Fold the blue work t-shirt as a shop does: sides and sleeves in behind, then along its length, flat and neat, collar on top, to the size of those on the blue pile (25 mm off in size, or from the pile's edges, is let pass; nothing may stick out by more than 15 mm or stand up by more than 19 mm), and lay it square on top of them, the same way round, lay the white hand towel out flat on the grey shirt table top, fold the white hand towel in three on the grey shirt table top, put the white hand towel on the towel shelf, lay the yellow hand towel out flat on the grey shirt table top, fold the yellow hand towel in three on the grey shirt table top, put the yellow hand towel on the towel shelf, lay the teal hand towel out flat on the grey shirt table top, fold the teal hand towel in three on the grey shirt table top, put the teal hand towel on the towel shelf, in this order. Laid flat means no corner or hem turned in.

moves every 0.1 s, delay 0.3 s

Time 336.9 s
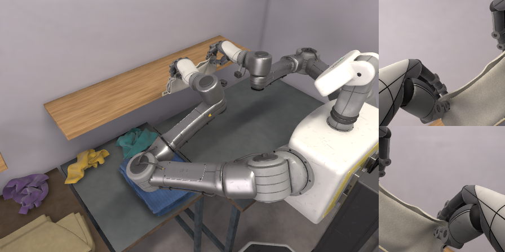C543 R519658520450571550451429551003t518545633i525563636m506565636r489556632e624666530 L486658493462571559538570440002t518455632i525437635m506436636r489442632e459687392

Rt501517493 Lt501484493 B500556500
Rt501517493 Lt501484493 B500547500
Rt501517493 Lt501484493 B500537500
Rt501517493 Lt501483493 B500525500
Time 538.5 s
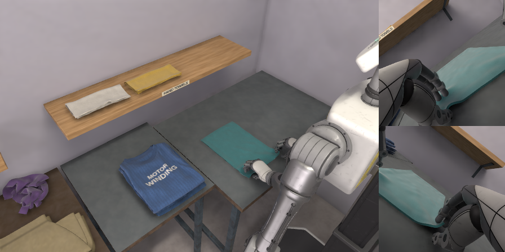C543 R618780502468590531438456565022t516533634i524571635m506572636r489569631e703720534 L578780473476589538547545424028t515472634i525428635m506428635r489428631e560742357

R499484501493500493500t499493500i500509499m501508499r500508500e498490510 L498485501492500495500t499505500i500493500m500493500r500493500
R498485502494500493500t499492500i500511499m501510499r500508500e497489510 L498485503492500495500
R498488502495500495500i500509499m500508499 L499489503493500496500i500497500
Ri500505500m500504500 L500494501
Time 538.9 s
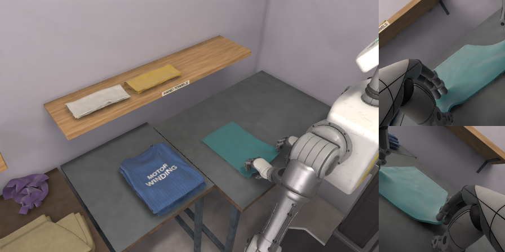C543 R619776501476594523435467568035t515527634i525577635m506578635r489575631e702716538 L579776472482594529550534421037t514476634i525423635m506423635r489422631e561744359

Rr500501500
Ri500499501m500498501
Ri500498501m500497500
Ri500497501m500496500
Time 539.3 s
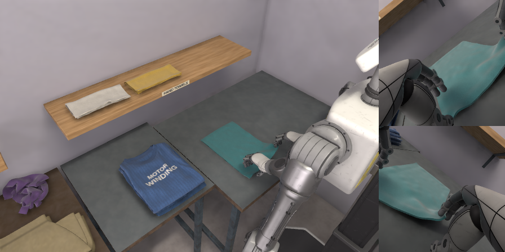C543 R618772502481597517433475570051t514521634i525587634m507588635r489582631e702714540 L578773473487597522552525418046t514480634i525418635m506418635r489417631e561744362

Ri500497500m500496500
R500500499m500496500 L500500499
Ri500498500m500497500 L500500499
Rm500498500
